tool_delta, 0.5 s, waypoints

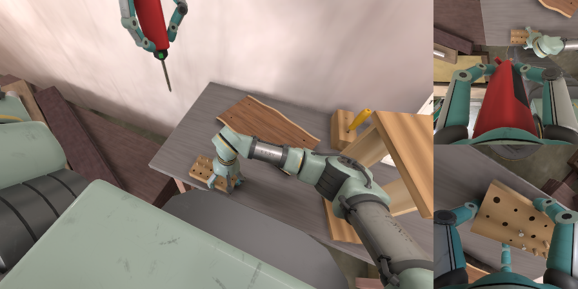R 32 635 285, -1 100 1, -90 -1 43, 95, tips 0 -51 147, 48 29 146, -51 30 147. L -115 159 366, 0 100 2, 99 0 11, 39, tips 0 24 145, 19 -17 146, -31 -9 146. Base. Head 24 55. Camera 1521, 0 82 57, 100 0 0

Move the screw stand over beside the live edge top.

R500499502501500499511t500491500i506503500m494503500 L500501499500500500485t500468480i461524467m546520469 B500500500 E497500
